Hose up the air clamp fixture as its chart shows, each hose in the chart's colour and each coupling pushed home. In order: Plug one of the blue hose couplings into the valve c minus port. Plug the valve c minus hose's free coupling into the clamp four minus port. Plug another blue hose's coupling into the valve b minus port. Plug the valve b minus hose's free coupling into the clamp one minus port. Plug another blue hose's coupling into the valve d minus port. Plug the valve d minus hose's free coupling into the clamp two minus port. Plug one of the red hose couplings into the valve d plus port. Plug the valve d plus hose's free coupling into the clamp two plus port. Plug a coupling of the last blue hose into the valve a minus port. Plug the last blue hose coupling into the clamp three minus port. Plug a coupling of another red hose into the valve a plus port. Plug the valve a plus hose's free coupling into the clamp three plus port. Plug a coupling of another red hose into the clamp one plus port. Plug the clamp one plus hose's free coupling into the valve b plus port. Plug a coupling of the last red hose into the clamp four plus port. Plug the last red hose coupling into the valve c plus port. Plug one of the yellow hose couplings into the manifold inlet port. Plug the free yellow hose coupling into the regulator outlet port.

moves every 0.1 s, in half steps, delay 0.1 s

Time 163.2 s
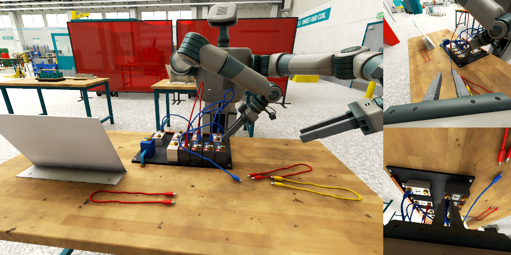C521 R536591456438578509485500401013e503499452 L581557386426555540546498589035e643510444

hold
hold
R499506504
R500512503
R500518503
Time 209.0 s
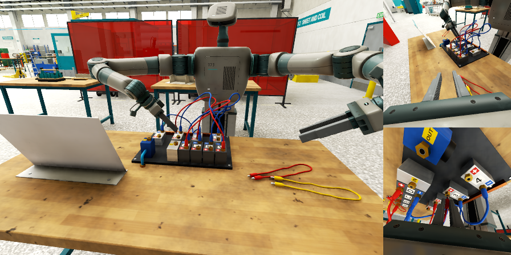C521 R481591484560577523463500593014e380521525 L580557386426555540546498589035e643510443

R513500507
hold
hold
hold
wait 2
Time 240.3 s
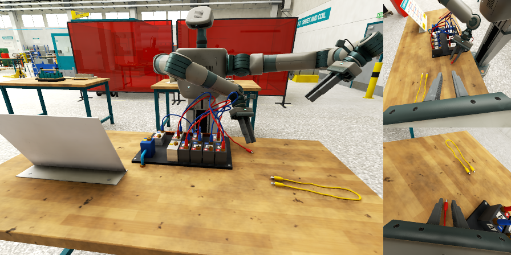C521 R572604472526579444421484440027e485516476 L619546455434575510515500599030e674510531

R492542497490494476500
R493540499493496482500
R496532501e482550498
R497518503e489536500
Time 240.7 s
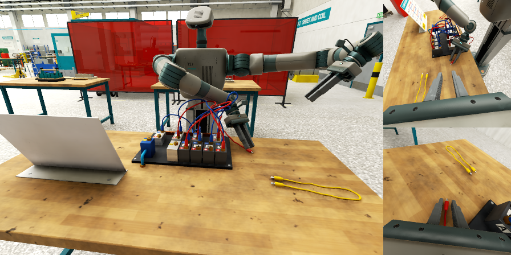C521 R571611471538571441421491439027e479526474 L619546454435575510515500599030e674510531

hold
R499500501
R497498503500500500474 L497498503
hold
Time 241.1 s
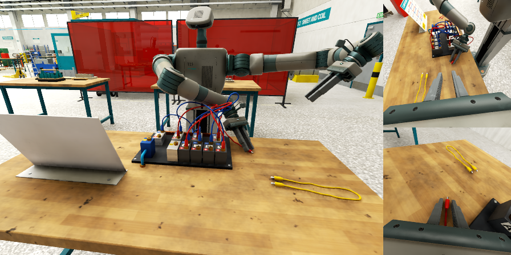C521 R571613471539570440421492439027e477530474 L619546455434575510515500599030e674510531

R497498503
R499498501
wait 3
R499484501
R501468499501502499500
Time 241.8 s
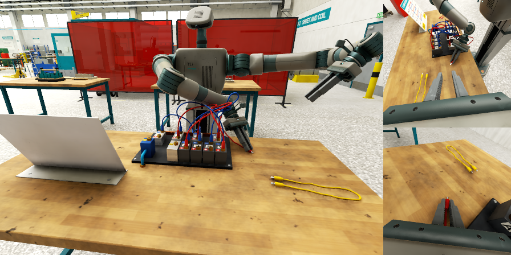C521 R571613471539570440421492439014e477530474 L619546455434575510515500599030e674510531

R510450490507504493500
R521440479516508487500e483468494
R546438455526514480500
R570442434533518473500
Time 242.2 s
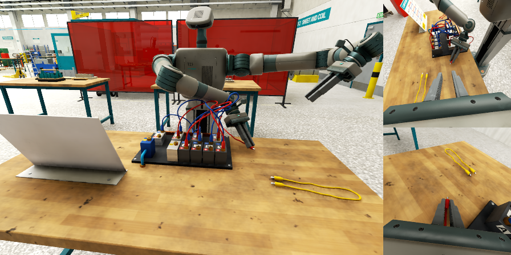C521 R573607469540571442420496440014e475527474 L619546455434575510515500599030e674510531

R583446416538522471500
R583444405543524469500e504506501
R562430397543526469500e500496500
R538412396544526471500e492482497
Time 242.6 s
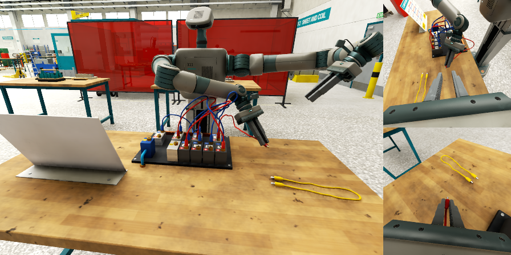C521 R585598456544576453414521453014e474526473 L619546454435575510515500599030e674511531

R512398395544526473500
R495388395545526475500
R484386398545528475500
R470394404545528478500
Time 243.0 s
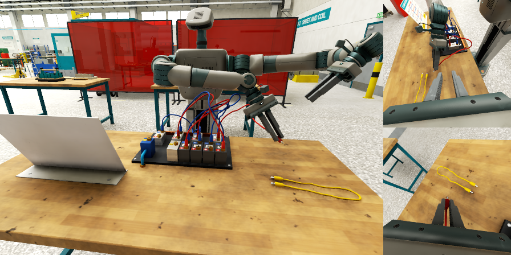C521 R590582437550580467414544476014e472522473 L619546454434575510515500599030e674511531

R444414415547528482500
R417436427548528483500
R386460441550528485500
R363476452550528488500
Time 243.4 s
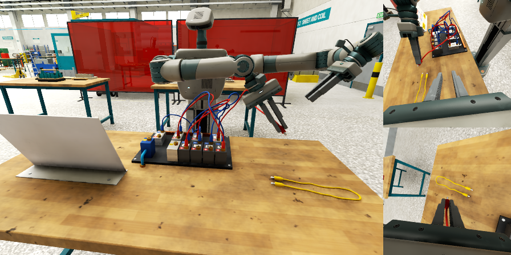C521 R582566422555581481418557505014e468520472 L619546455434575510515500599030e674511531

R350488459550528491500
R348492468550528493500
R352504486551528495500
R357516506552528496500
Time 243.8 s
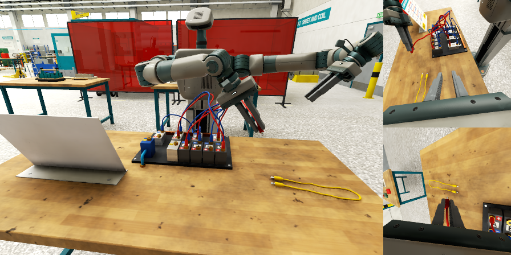C521 R557564413559581495425556536014e453522471 L619546454435575510515500599030e674511531

R364534533552528499500
R372544558552528502500
R388542583552526502500
R403528598552524505500
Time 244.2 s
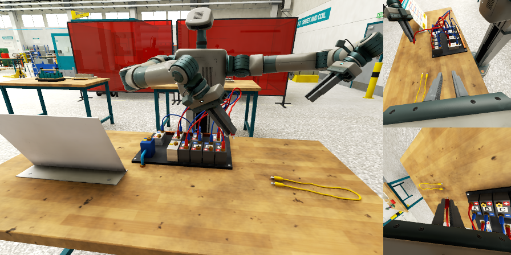C521 R534568417560579509435542563014e436528473 L619546454434575510515500599030e674511531

R427510603554524506500
R451498599551522509500
R474512576545520509500
R487536552535516507500
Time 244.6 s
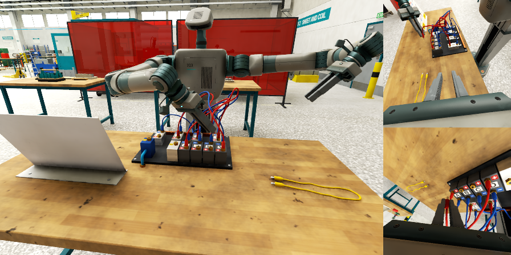C521 R520572433561576524446518582014e419533477 L619546455434575510515500599030e674511531

R494560528524510504500
R498568516514504503500
R503560514
R507544518
